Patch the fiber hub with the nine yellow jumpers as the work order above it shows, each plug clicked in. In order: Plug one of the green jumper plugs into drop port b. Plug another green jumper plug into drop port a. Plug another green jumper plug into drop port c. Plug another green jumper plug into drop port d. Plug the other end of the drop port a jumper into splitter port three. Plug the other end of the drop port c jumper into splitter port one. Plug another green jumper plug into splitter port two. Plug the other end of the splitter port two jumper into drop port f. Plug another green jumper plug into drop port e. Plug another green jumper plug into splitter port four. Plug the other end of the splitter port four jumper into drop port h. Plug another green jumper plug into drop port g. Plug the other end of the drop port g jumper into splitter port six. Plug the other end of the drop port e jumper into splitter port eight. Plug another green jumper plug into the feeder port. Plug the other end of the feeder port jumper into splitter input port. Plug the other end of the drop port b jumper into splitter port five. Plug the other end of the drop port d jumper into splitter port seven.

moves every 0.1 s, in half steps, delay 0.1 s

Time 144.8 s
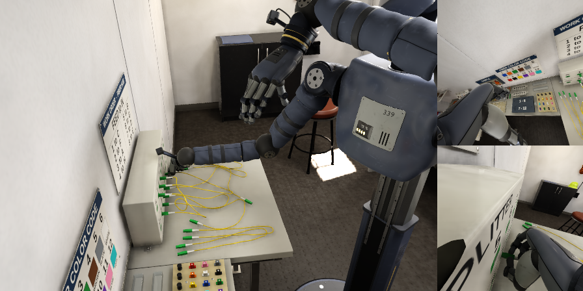C532 R437712532456590503498495600000t517536606i519556608m506545562r490543556l478542551e540664508 L523579415500600500584500554096t515512623i521394624m504394625r487393622l472396602e589542361

R505502502t499499500i500501500
Rt499498500i500502500
R505502502t499496500i499504500
R510502502498498501500
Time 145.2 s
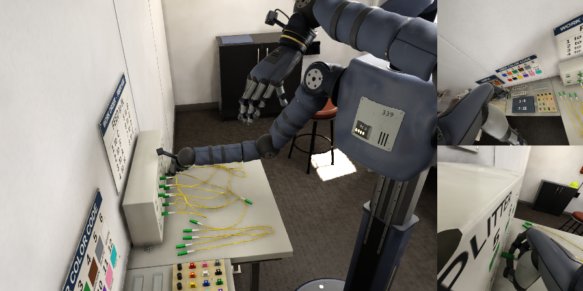C532 R438712532456590503498496600002t516534606i518558608m506545562r490543556l478542551e541665509 L523579414500600500584500554096t515512623i521394624m504394625r487393622l472396602e589542361

R516504501496492500500
R518506501495490498500t501500500i500502500m500499505r500498503l501498502
R518506501493492499500m500499506r500499503l501498505
R511504499496494500500m500501507r500498507l500499504
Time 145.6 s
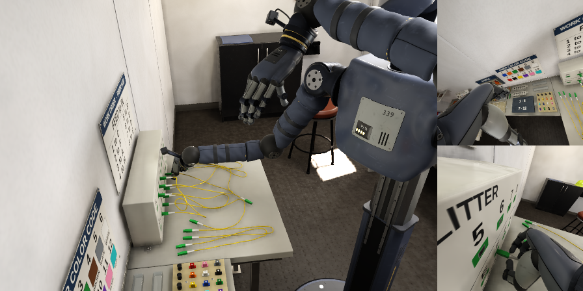C532 R441713533457590498492499600005t516532606i518561608m506544565r490542557l478541552e544666511 L523579414500600500584500554096t515512623i521394624m504394625r487393622l472396602e589542361

Rm500500506r500499504l500499506
Rt501500500m500500505
Rt501504500i501495499m500499504r500499504l501499504
Rt501505500i501494499
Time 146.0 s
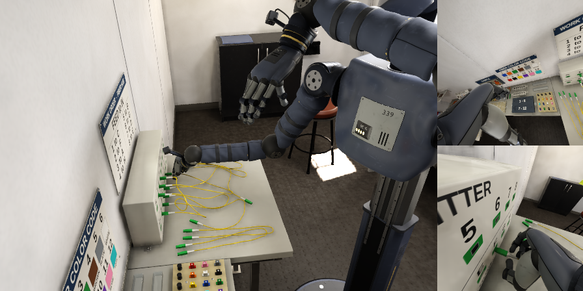C532 R442713532457590496491500600005t517533606i518562608m506544572r490541562l478539558e546667512 L523579414500600500584500554096t515512623i521394624m504394625r487393622l472396602e589542361

Rt500504500
Ri500495500
Rt500501500i500495500
Rt500497500i500499500
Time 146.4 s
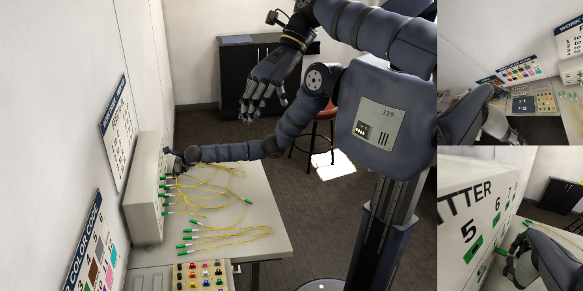C532 R442713532457590496491500600000t518537607i519556608m506543574r490540566l479539559e546667512 L523579415500600500584500554096t515512623i521394624m504394625r487393622l472396602e589542361

Rt501502497i501497497m500500499r500501499l500500499
Rt501507495i502493495m500500497r500500497l500500497
Rt501510494i502491494l501500497
R498498501m500500497r500500497
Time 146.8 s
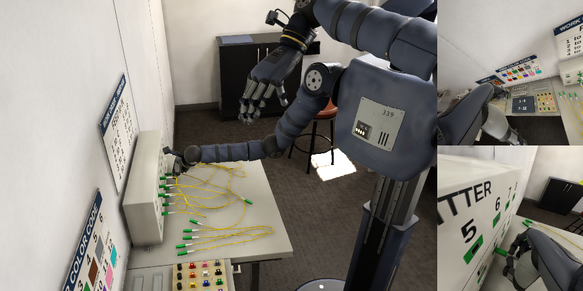C532 R442713532457590496491500600000t518537605i520553607m507543572r490540564l479539558e546667512 L523579414500600500584500554096t515512623i521394624m504394625r487393622l472396602e589542361

R496498500t501510496i501491495m500500497r500500497l501501497
R489498496m500500497
R486498493m500500497r500500497
R484498494m500500497r500500497l500500498
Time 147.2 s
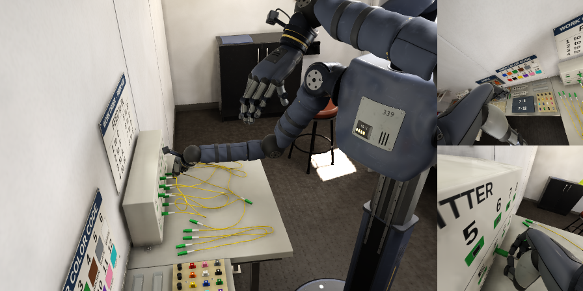C532 R441713533457590496491500600000t517538605i519553606m507543568r490540561l479540555e546667512 L523579415500600500584500554096t515512623i521394624m504394625r487393622l472396602e589542361

R480496494
R476496491m500500497r500501498l500500498
R473494490
R476496491
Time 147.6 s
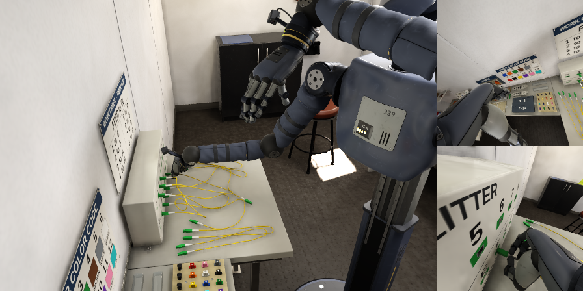C532 R440713532457590496491500600000t517538605i519553607m507544565r491540558l479540552e544666511 L524579415500600500584500554096t515512623i521394624m504394625r487393622l472396602e589542361

Rt502509495i502490495m500501498r499501499l500501499
hold
hold
R491498495r500501499l500501499
R500498500t501507497i501492496
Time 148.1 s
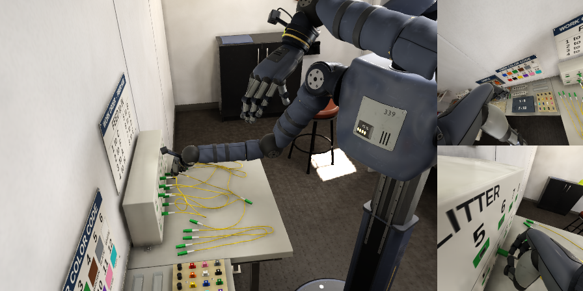C532 R440713532457590496492500600000t517538605i519554607m507545563r490541557l478541551e543666511 L524579415500600500584500554096t515512623i521394624m504394625r487393622l472396602e589542361

R504502503t500502499i500497498l501500500
R504500500t500499500i500501500r500499501l500499501
R504498498t500498500i500502500e501498506
R507492501t500497500i500503499e504498509
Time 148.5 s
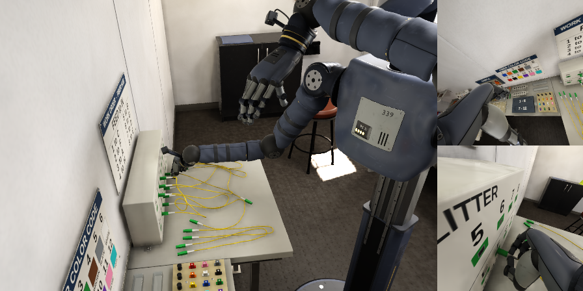C532 R440713532456590496491500600000t517538605i519555607m507545563r490542556l479541551e545667511 L523579414500600500584500554096t515512623i521394624m504394625r487393622l472396602e589542361

R514478502t500496500i500503499e513504509 L501500502
R521464503t500495501i499506500m500499505r500500502l501499503e520508510
R535462504m500498507r500499506e533510514
R549468501m500499509e545512517
